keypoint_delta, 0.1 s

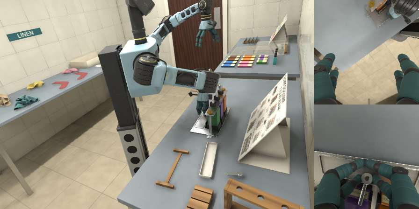R 174 655 1063, -14 97 -18, 42 22 88, 0, tips 19 -10 127, 19 4 125, -19 16 131, -19 -15 131. L 274 285 1294, 0 100 0, -93 0 -37, 112, tips 19 66 131, 19 -67 131, -19 -66 131, -19 66 131. Base. Camera 686, -8 46 89, 99 17 0

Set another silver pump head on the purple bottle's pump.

R500500500493496485507504515t500494502i500509504m500494497r500507497 L500500500504500502496500498t500500500i500500500m500500500r500499500 B500500500
